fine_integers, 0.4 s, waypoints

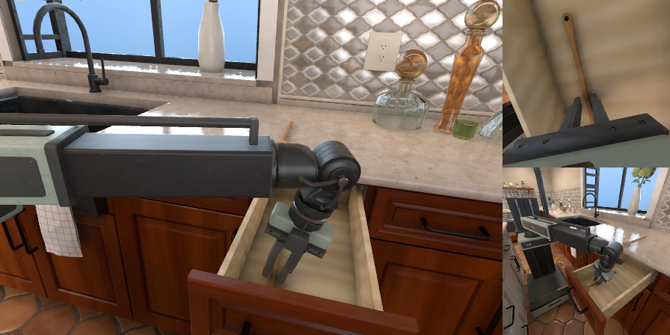R 725 237 768, -30 1 -95, 95 0 -30, 22. Camera 771 -211 1201, -20 88 -42, 97 24 4
72501,23715,76762,-20575,-20501,3110,2206

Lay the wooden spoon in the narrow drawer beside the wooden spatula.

72518,23730,86701,-20480,-20405,3271,2206
